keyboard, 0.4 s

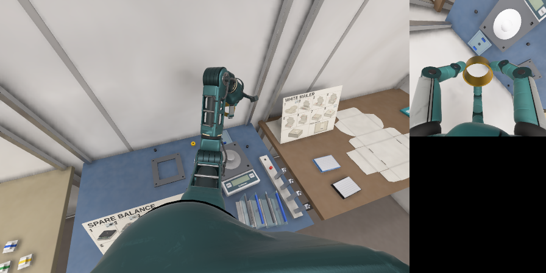R 107 498 519, 6 97 25, -83 19 -53, 53, tips 0 -35 152, 30 17 152, -30 18 152. Base. Camera 874, 0 81 59, 100 0 0

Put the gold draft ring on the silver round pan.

> d1 x15 B -1 0 -0.1
